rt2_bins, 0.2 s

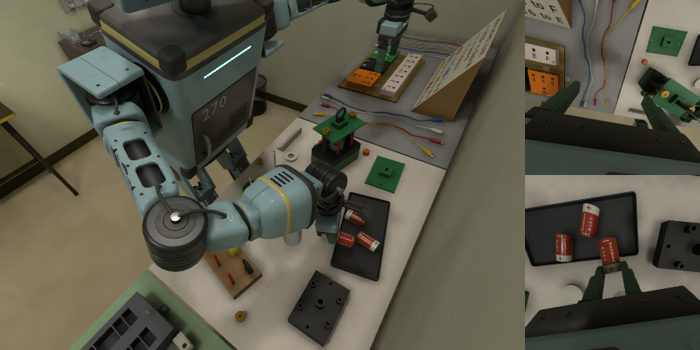R 498 -87 75, 17 6 -98, 34 -94 0, 29. L 387 438 282, 0 0 -100, 0 -100 0, 110. Base. Camera 615 -447 731, -45 48 -75, 80 60 -10

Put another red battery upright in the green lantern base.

0 109 133 131 118 157 121 254 128 128 128 128 128 128 0 128 128 128
